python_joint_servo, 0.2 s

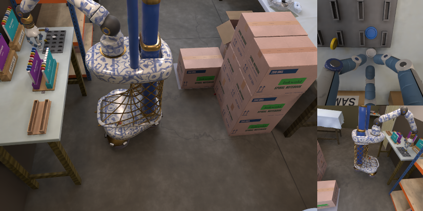R joints 25 50 6 85 -7 45 -76, 557 -192 804, -1 0 -100, 50 87 -1, 15, tips 0 -16 146, 13 8 146, -13 8 146. Torso joints 513. Base. Camera -14 1177 1915, -12 -58 -80, -99 13 6
arm.servo_j([0.438, 0.881, 0.110, 1.487, -0.131, 0.790, -1.328])
arm.gripper.move(0.015)
arm.move_thumb(0.000, -0.016, 0.146)
arm.move_index(0.013, 0.008, 0.146)
arm.move_middle(-0.013, 0.008, 0.146)
torso.move(0.513)
base.move(0.000, 0.000, 0.000)

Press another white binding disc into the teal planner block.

arm.servo_j([0.438, 0.885, 0.109, 1.493, -0.132, 0.781, -1.327])
arm.gripper.move(0.014)
arm.move_thumb(0.000, -0.015, 0.146)
arm.move_index(0.012, 0.007, 0.146)
